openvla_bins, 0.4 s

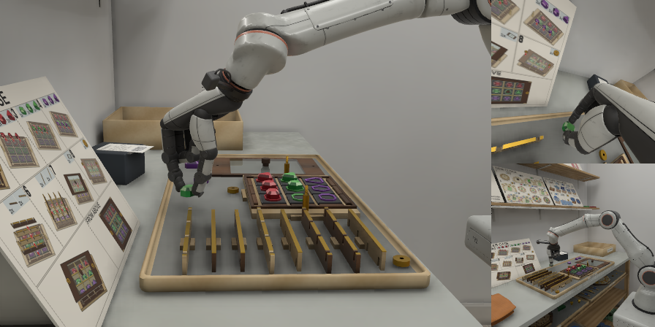R -106 37 958, -4 97 24, -82 -17 54, 8, tips 21 45 177, 22 86 178, 9 63 95, -14 58 85, -30 58 77. Base. Camera 332, 2 -97 -23

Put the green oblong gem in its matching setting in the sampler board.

196 115 140 130 74 116 0 128 128 128 128 128 128 128 128 128 128 128 128 128 128 128 128 128 128
